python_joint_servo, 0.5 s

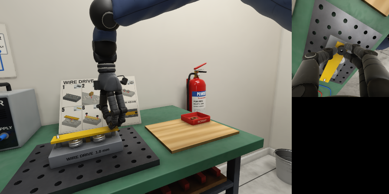R joints -10 135 4 111 -63 37 -16, 605 -579 95, 0 0 -100, -79 62 0, 17, tips 0 -19 175, 15 20 177, -15 20 177. Torso joints 479. Base. Camera 408 -115 266, 14 -97 -18, -99 -13 -6
arm.servo_j([-0.169, 2.349, 0.071, 1.939, -1.097, 0.641, -0.273])
arm.gripper.move(0.017)
arm.move_thumb(0.000, -0.019, 0.175)
arm.move_index(0.015, 0.020, 0.177)
arm.move_middle(-0.015, 0.020, 0.177)
torso.move(0.479)
base.move(0.000, 0.000, 0.000)

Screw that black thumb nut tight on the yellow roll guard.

arm.servo_j([-0.177, 2.272, 0.156, 1.935, -1.216, 0.601, 0.668])
arm.gripper.move(0.002)
arm.move_thumb(0.000, 0.009, 0.160)
arm.move_index(0.015, -0.005, 0.167)
arm.move_middle(-0.015, -0.004, 0.167)
